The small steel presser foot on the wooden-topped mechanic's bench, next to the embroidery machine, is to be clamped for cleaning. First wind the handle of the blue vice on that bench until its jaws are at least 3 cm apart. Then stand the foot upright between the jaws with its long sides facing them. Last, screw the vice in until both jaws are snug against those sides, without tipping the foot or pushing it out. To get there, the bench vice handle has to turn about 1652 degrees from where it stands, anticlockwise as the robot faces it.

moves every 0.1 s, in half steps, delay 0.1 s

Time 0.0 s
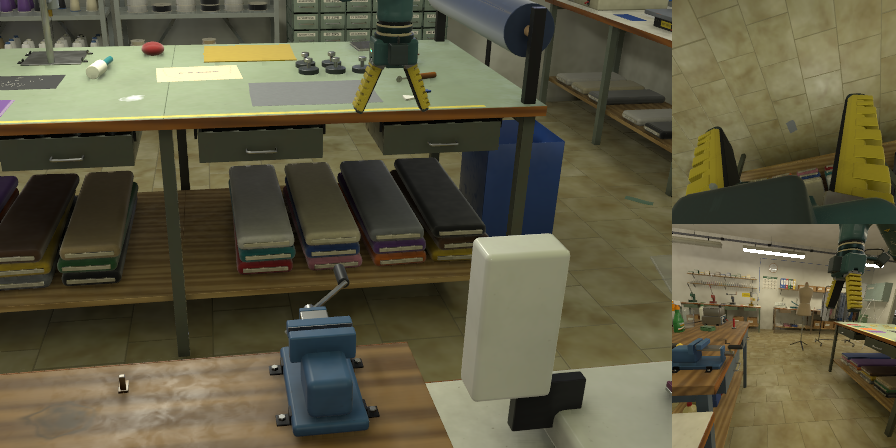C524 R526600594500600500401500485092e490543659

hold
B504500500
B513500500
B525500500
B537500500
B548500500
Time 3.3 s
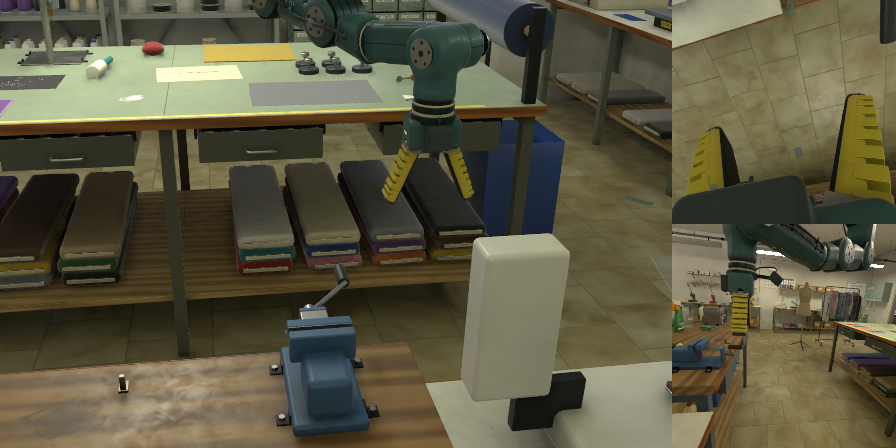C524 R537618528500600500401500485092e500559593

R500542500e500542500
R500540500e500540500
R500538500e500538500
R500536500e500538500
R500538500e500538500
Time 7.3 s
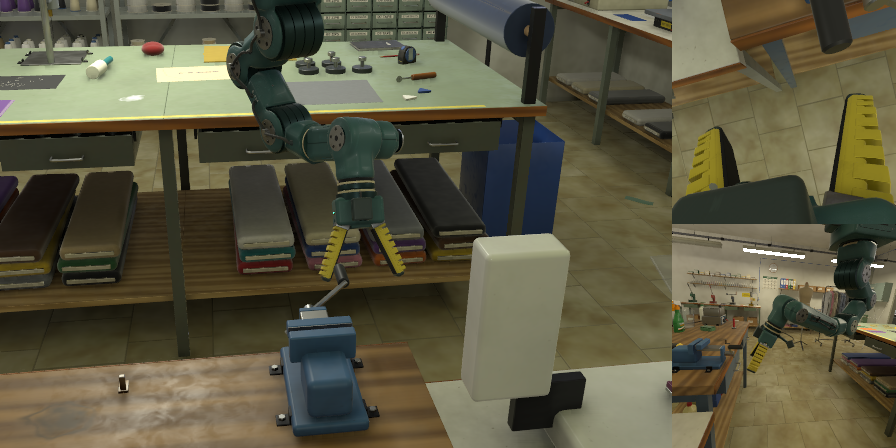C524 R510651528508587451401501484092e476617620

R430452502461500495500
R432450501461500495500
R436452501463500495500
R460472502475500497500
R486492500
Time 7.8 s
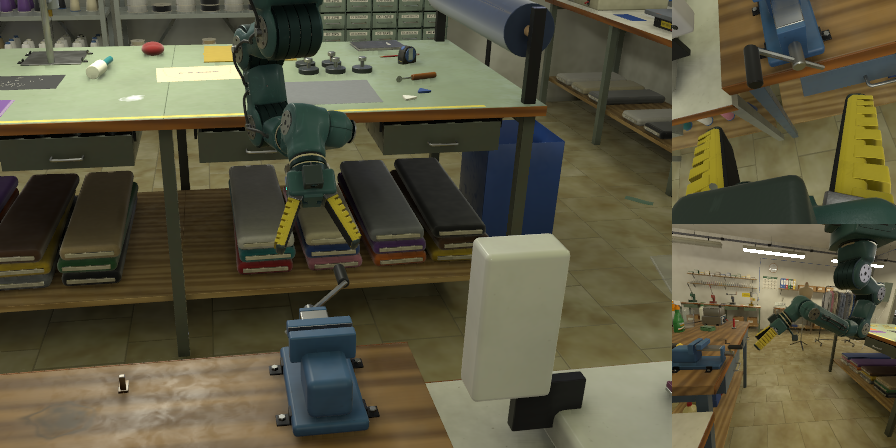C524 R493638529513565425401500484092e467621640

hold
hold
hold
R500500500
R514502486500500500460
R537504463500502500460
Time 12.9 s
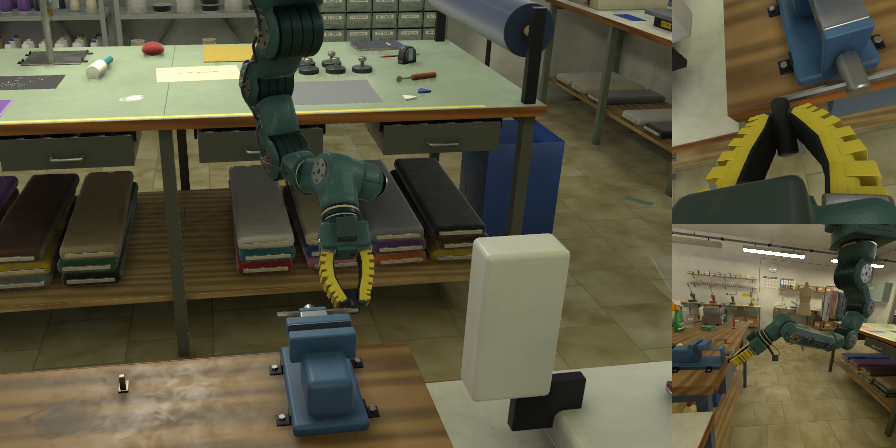C524 R507657511512564424401499484013e475633623

R412564488
R395530486
R393494485
R401460485
R419428487
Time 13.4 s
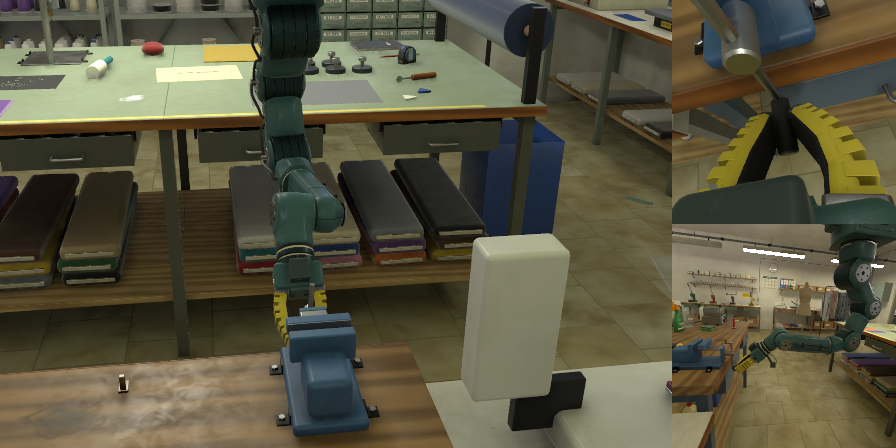C524 R486671508512565425401500484013e476634626

R444406488
R479394493
R514388496
R549404503
R578422507
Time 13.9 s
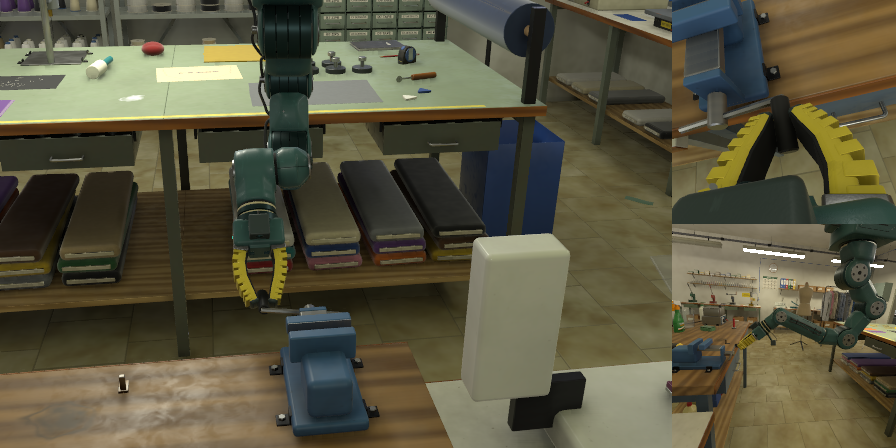C524 R474648506510565425401498485013e478631622

R596454509
R607486513
R607522511
R597554513
R576582510
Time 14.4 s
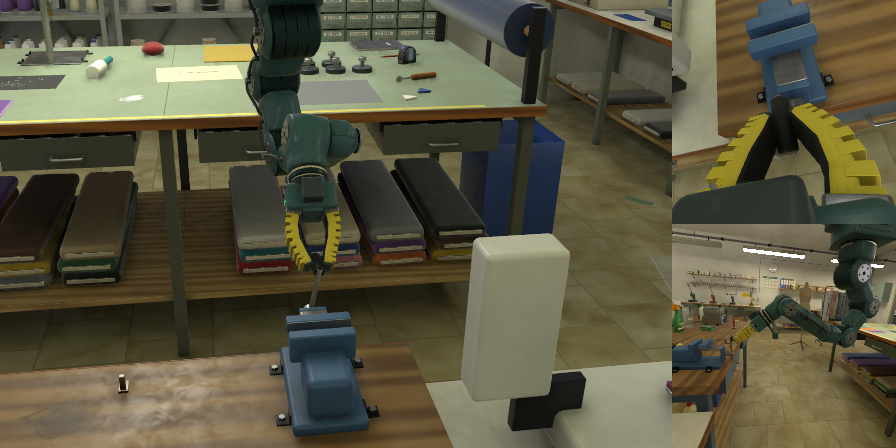C524 R496637509511564424401498485014e477630621

R545600506
R510608503
R477610497
R463584497
R473544498
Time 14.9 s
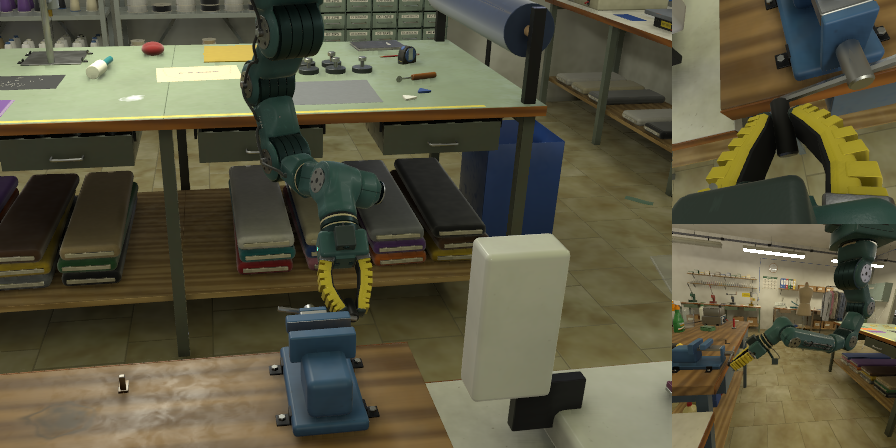C524 R506661511512564424401499484014e475634624

hold
hold
R459524496
R420538489
R393520487
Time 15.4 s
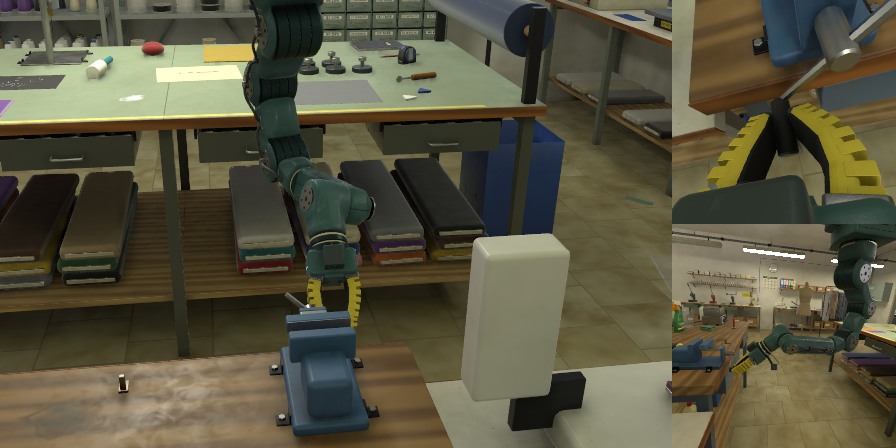C524 R501668510512564424401500484013e475635625

R393486485
R407450487
R423422486
R456400490
R489392495
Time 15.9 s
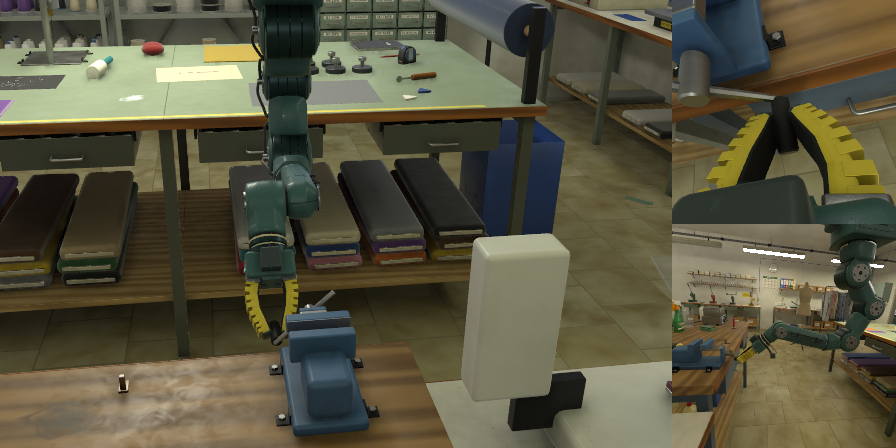C524 R476663506512565425401499484013e478633624

R526394498
R555410504
R584432508
R600462510
R609496513e494496501
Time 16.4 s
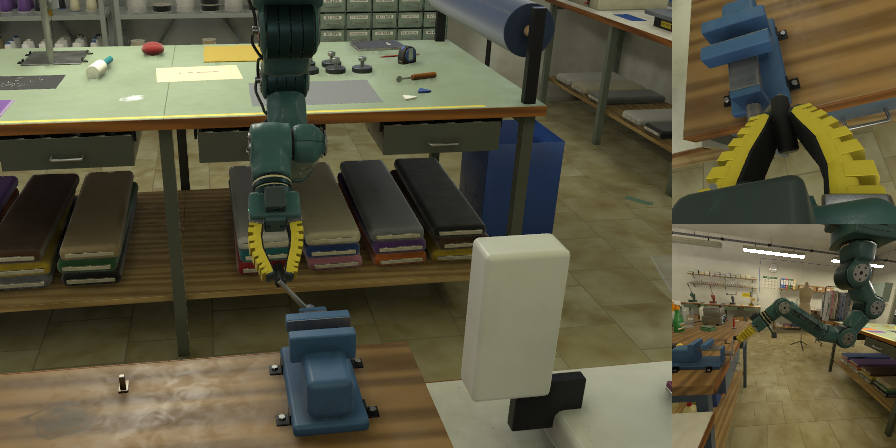C524 R482638507510564424401498485013e478630620

R607530511e493502505
R590562512e491510507
R570588508e489514512
R535604505e490514516
R504612501
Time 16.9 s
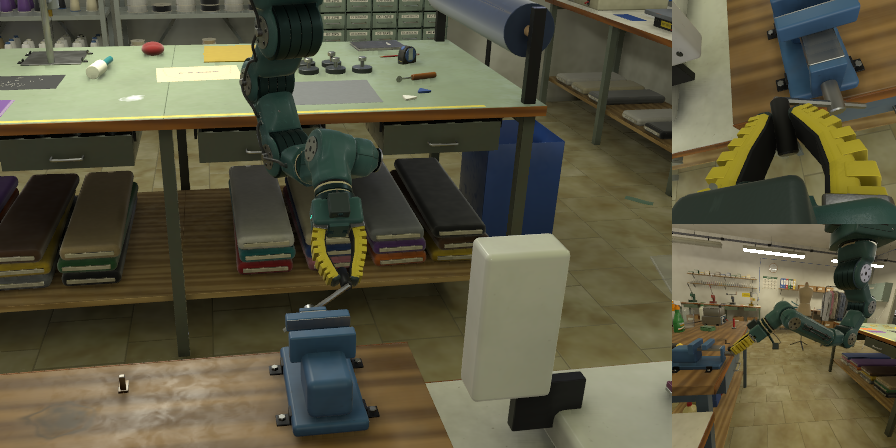C524 R506646511511564424401499485014e476631622

R465606497
R436590493
R410562488
R395530486
R393492487
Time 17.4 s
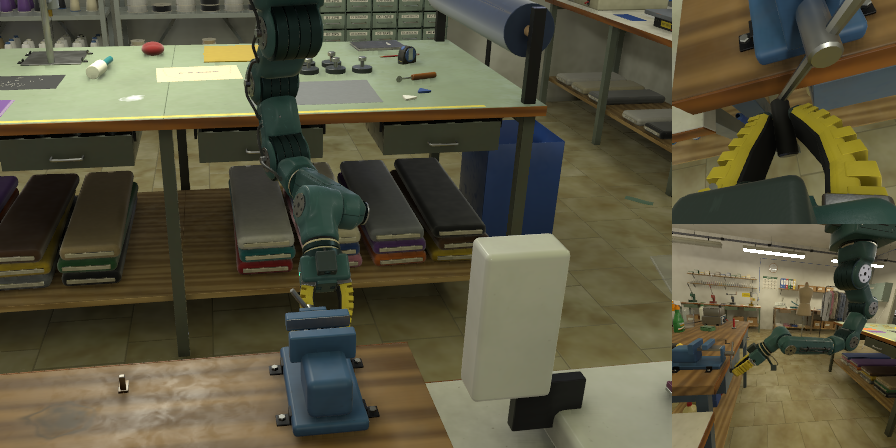C524 R497670509512564424401500484014e475634626

R403458485
R422426489
R446406489
R483394494
R516394498
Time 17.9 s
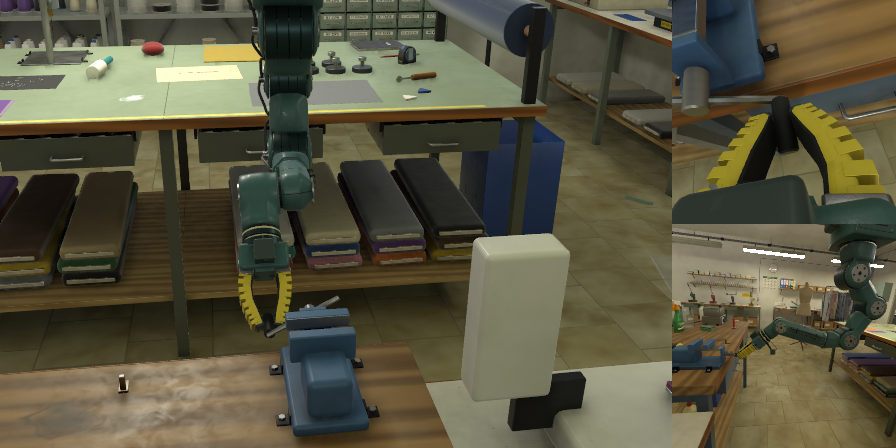C524 R474659506511565425401499484013e478632623

R551410505
R578426507
R596458511
R607488513
R607524513
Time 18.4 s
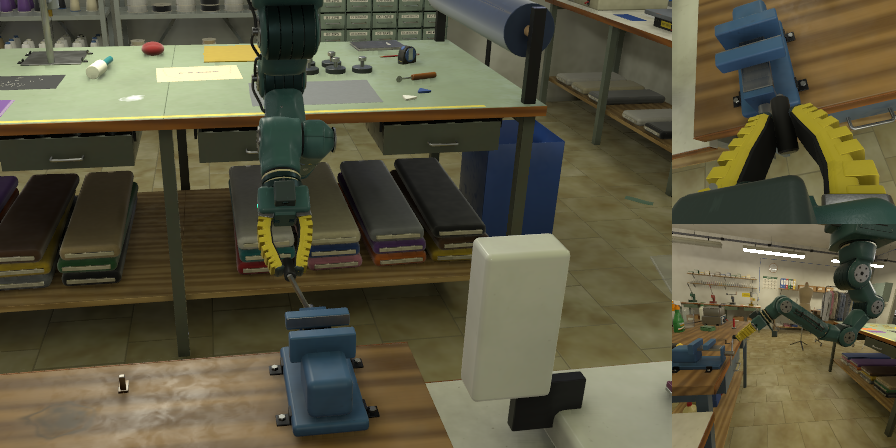C524 R486637508511564424401498485013e478629621

R597554513
R576584510
R545602506
R510610503
R475612497
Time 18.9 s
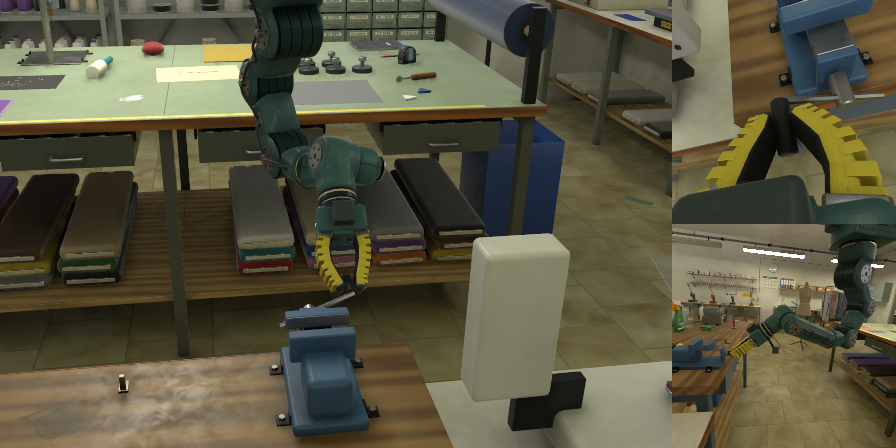C524 R507650511512563424401499484014e476632622

R441594494
R414574490
R397536488
R391502485
R401464485
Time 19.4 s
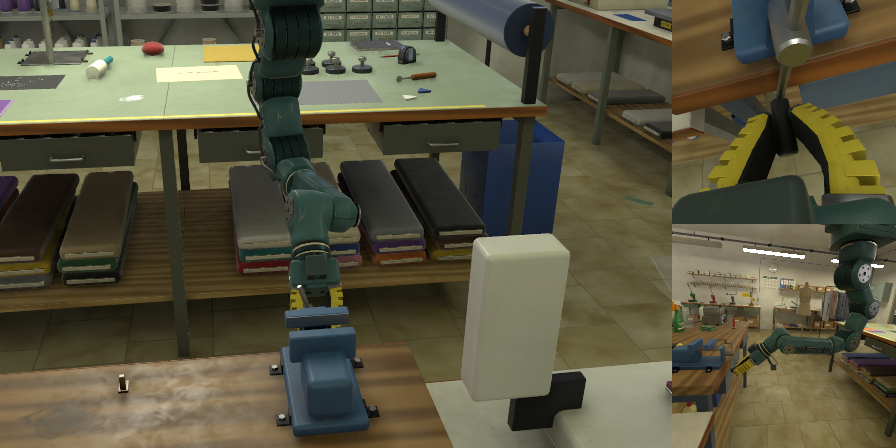C524 R493671509512564425401500484013e476635626

R415438488
R442430488
R471438494
R489462495
R499486496
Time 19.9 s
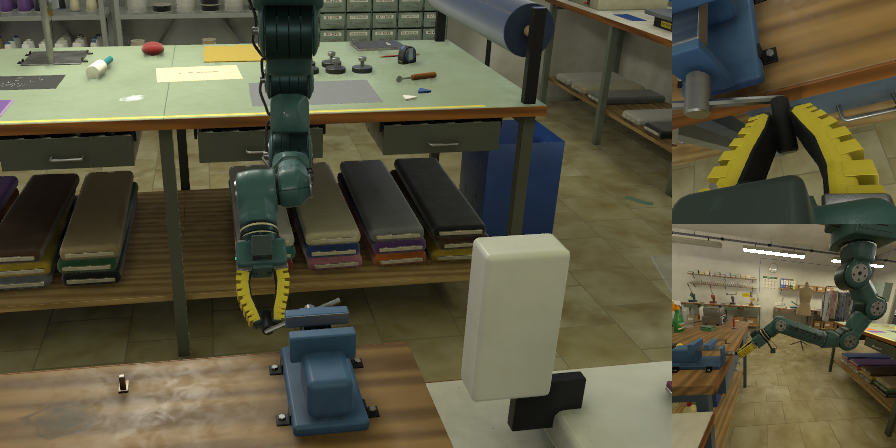C524 R474659506512564424401499484013e478632623

hold
hold
R500500498500500500500
hold
hold
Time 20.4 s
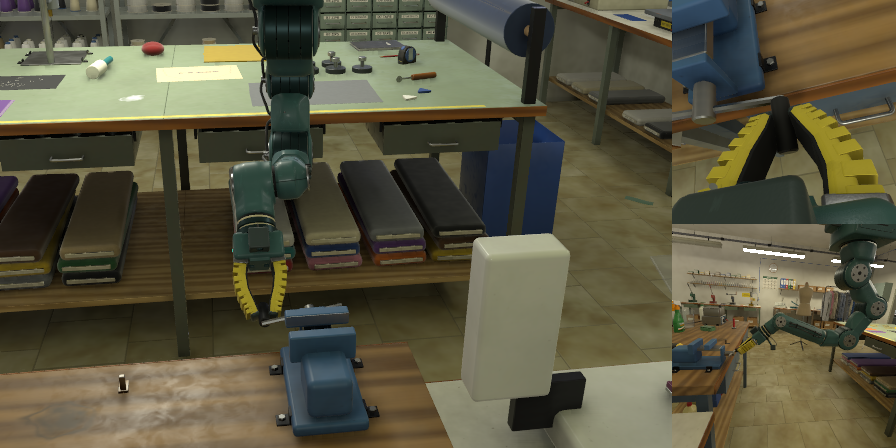C524 R473657506512564424401499484012e478632623

hold
R502500498500500500527
hold
R500504500
hold
R500504502
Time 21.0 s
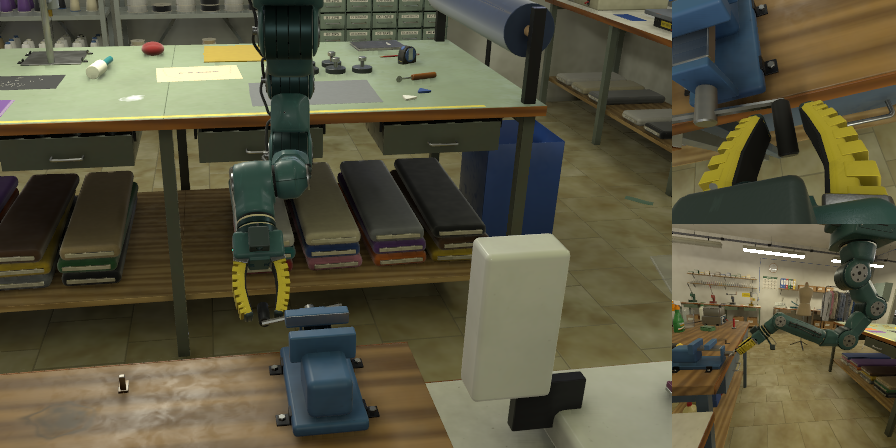C524 R473656506512564424401499484036e478632623

hold
R500490502502506498500
R495458505505520495500
R486440502507532495500
R471454484509536495500
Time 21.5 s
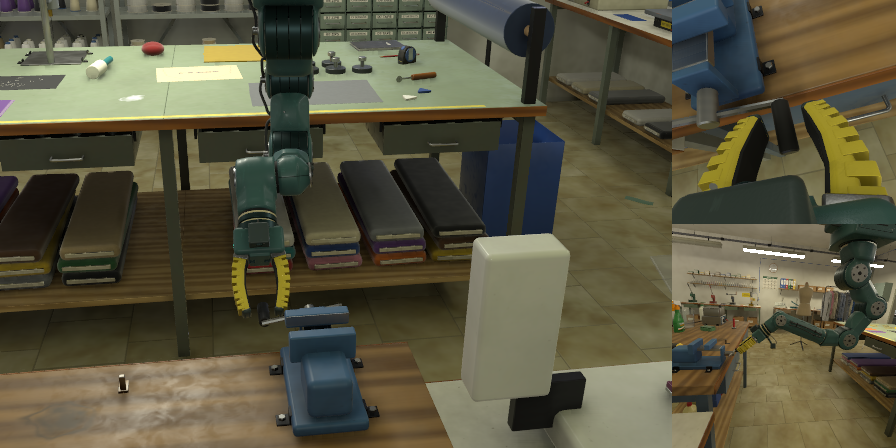C524 R473653506508565425400501490036e478631622

R457476468509536495500
R448486459510536497500
R446492457510536497500
R445494455507536495500
R445496455507536495500
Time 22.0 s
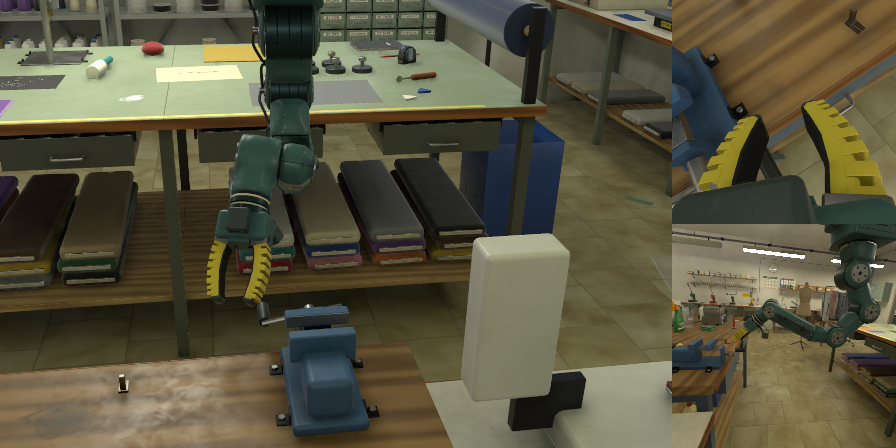C524 R461646498487572431403505524036e479629607

R448500457510536497500
R448502459510536497500
R450504461507536495500
R455508464507536495500
R457510466510536497500
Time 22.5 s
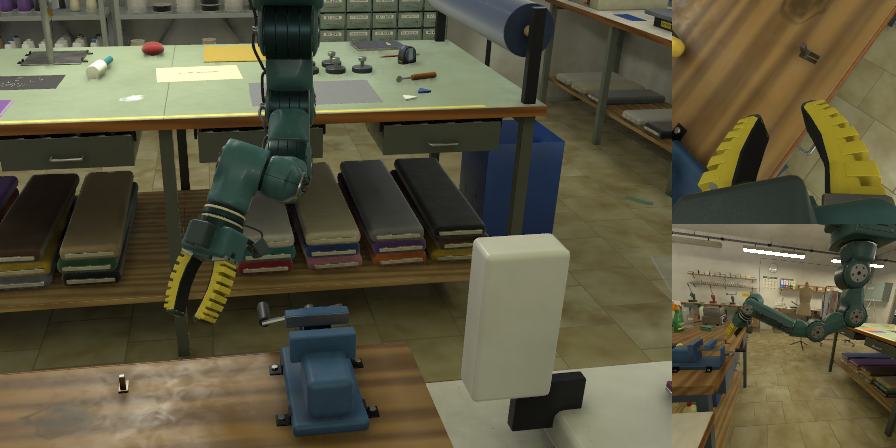C524 R447646486469578445417506555036e479624587

R459510465510536497500
R459512465507536495500
R457514466507536495500
R457514466509536495500
R457512466507536495500
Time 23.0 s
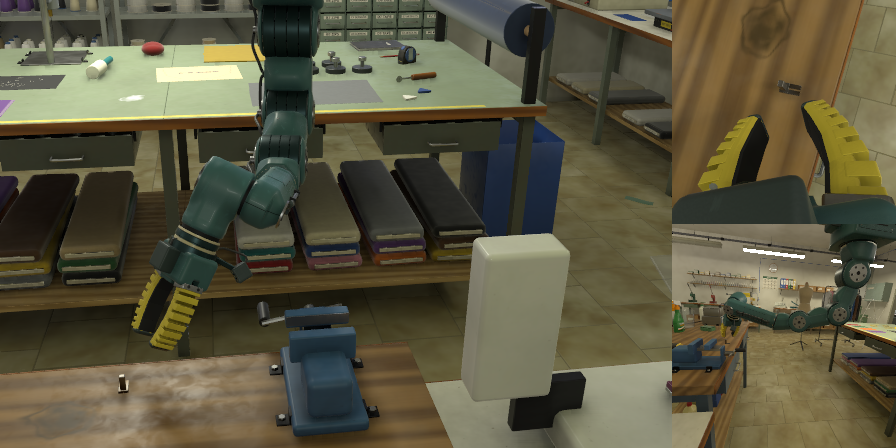C524 R435649477457583465441504580036e477615568

R459514465507534495500
R464512473508528497500
R482504484504516497500
hold
hold
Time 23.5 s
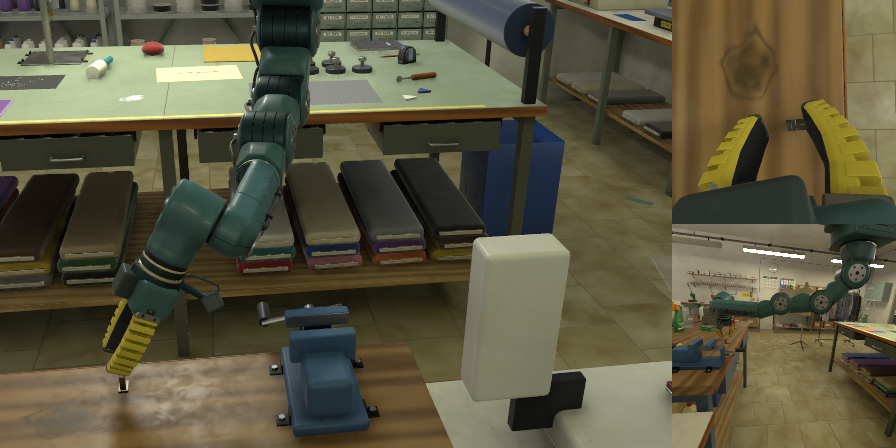C524 R426652469453587483465499594036e473600551

hold
R499498496
hold
R500514500
R498532500
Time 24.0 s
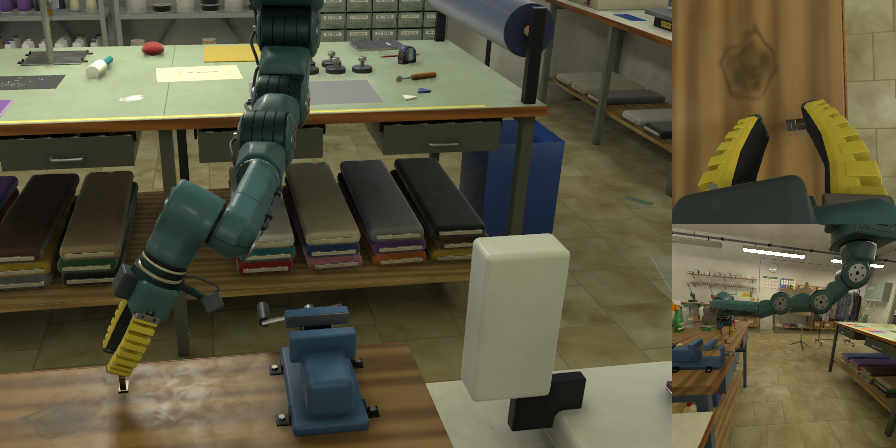C524 R426652469453587483465500594036e473600551

R498542502500502500500
R498542500
R500532500
hold
hold
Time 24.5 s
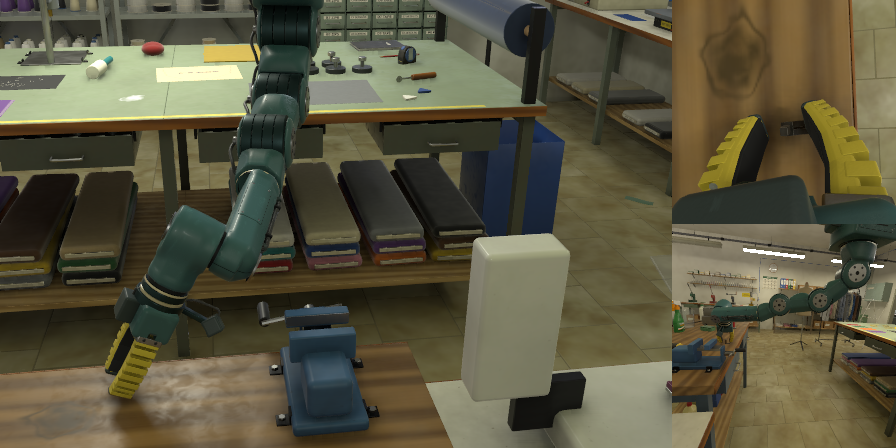C524 R426662469453587483466500594036e472601550

hold
R500500500500500500464
hold
hold
hold
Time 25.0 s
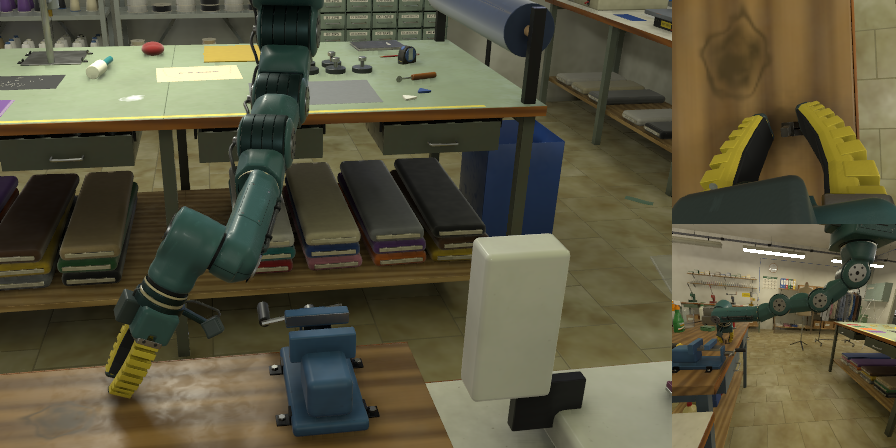C524 R426662469453587483466500594020e472601550

hold
hold
hold
hold
R500470500
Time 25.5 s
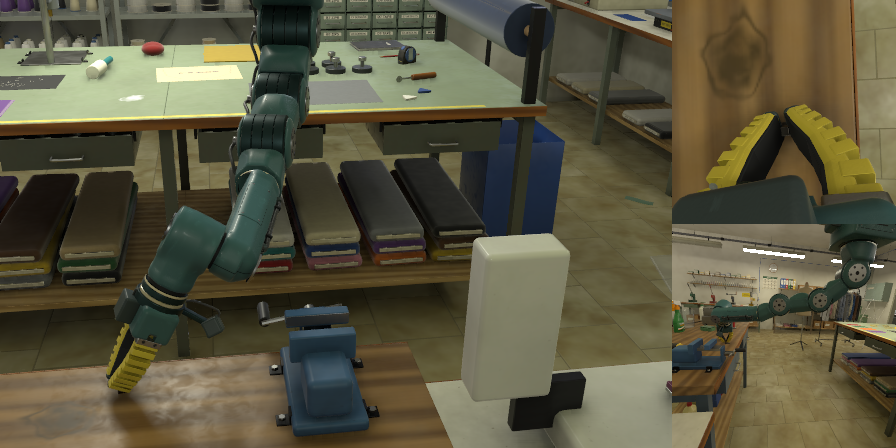C524 R426661469453587483466500594003e472601550

R504440501
R518432499500490500500
R535448503500478500500
R549460505500468500500
R557468504500464502500
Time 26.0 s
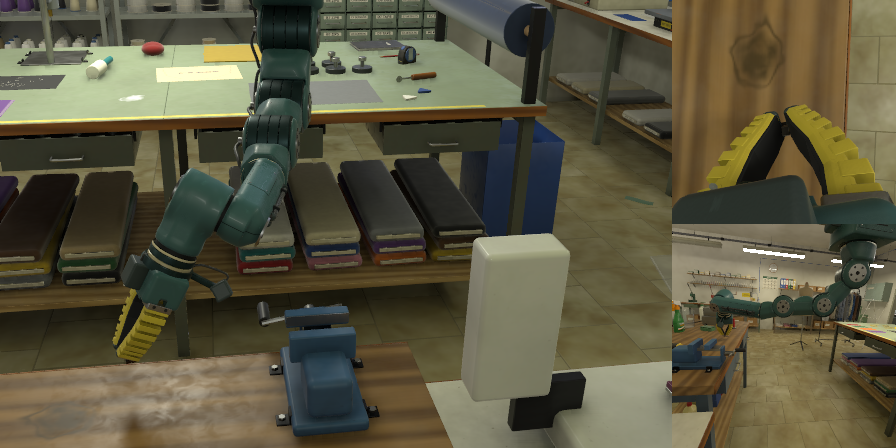C524 R431648470456587477455501589003e474602554

R559472502500464502500
R561472504502464500500
R559472504502462500500
R559472504500462500500
R559472504500462498500
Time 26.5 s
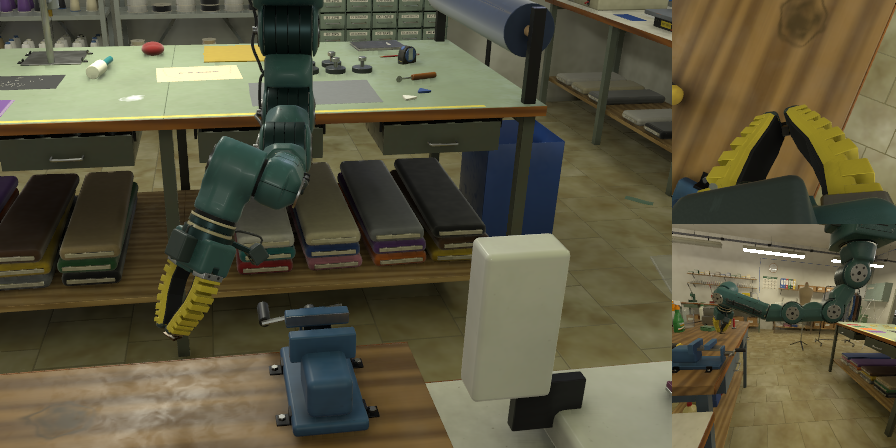C524 R447640471465586464427499569003e479608562

R559472504500464498500
R559474504502464500500
R561476504502462500500
R561480504500462500500
R563484503500462500500
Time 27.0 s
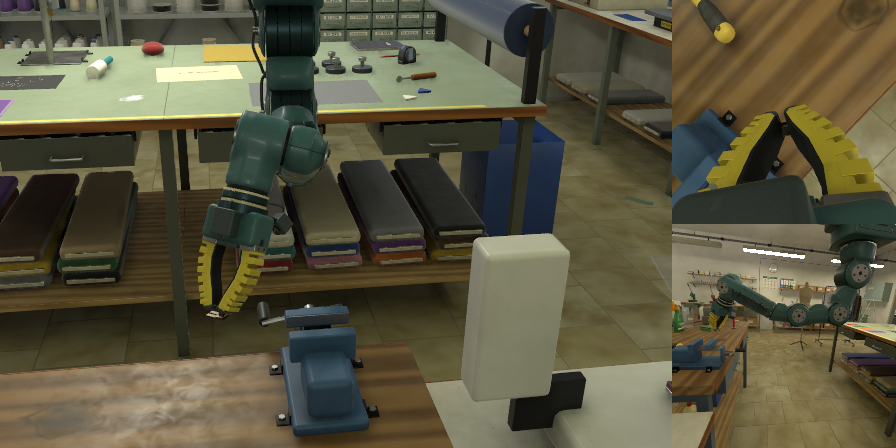C524 R463633472480586454408499539003e483609568

R572488506500464498500
R579494505500464498500
R584502507500462500500
R586508508502462500500
R588510508500462500500
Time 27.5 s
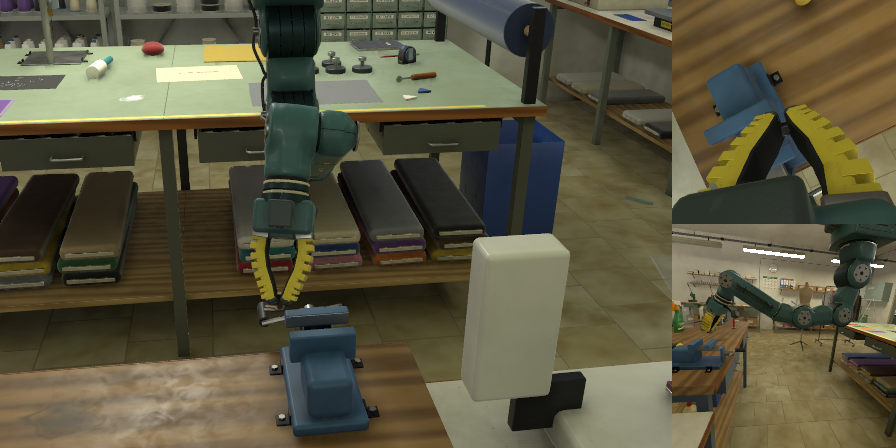C524 R484631474497586450400499505003e487611571

R582512507500464498500
R549508505500478498500
R516502500
hold
hold
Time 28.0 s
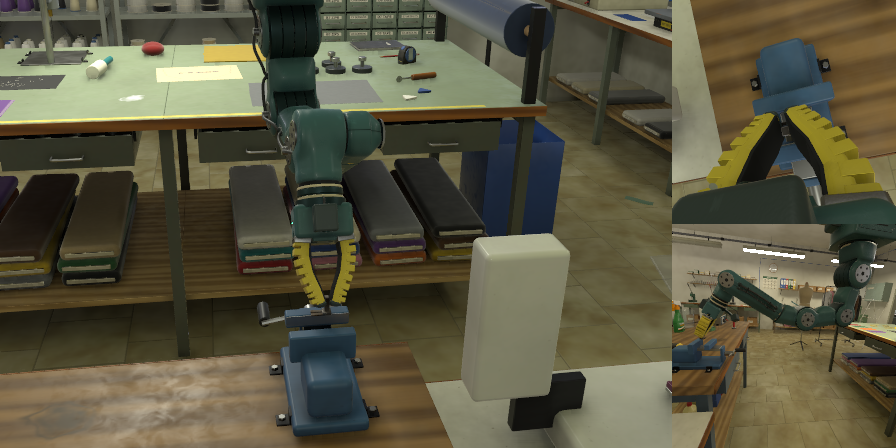C524 R498633475508586450401500484003e490612573

hold
hold
R498514500
R498530500
R498536502
R498532502
